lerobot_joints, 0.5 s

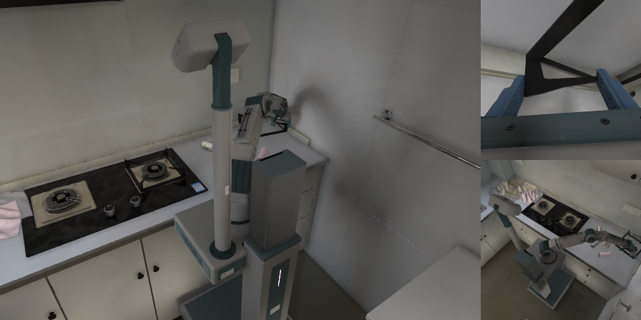R joints 44 69 -19 48 29 31 -8, 575 -647 86, 35 -45 -82, 83 55 6, 86. Torso joints 543. Base. Camera -724 539 996, 68 -47 -56, -56 -83 2
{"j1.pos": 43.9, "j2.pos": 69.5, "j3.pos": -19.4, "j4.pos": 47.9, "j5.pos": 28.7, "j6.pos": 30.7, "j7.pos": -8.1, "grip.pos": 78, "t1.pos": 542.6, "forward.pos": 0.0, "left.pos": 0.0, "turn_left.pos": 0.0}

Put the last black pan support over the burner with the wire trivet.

{"j1.pos": 44.5, "j2.pos": 56.8, "j3.pos": -10.3, "j4.pos": 64.6, "j5.pos": 29.5, "j6.pos": 25.9, "j7.pos": -20.2, "grip.pos": 68, "t1.pos": 542.8, "forward.pos": 0.0, "left.pos": 0.0, "turn_left.pos": 0.0}
